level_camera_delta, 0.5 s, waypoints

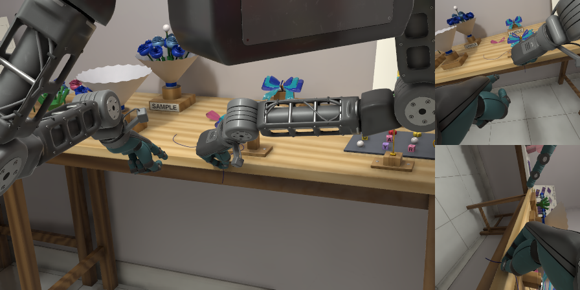R -20 551 1369, 26 75 61, -92 0 38, 0, tips 15 42 125, 17 51 125, 7 43 69, -10 41 61. L -164 515 1194, 28 95 -11, -13 -8 -99, 0, tips 30 -82 89, 28 -146 93, 5 -41 64, -10 -38 59. Base. Camera 1348, -2 34 94, 100 6 0

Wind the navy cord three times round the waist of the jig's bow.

R498446485472481516501t500505498i501496499m500500500r500500500 L500500500501500500501t500499499i500500500m500501500r500500501 B500500500
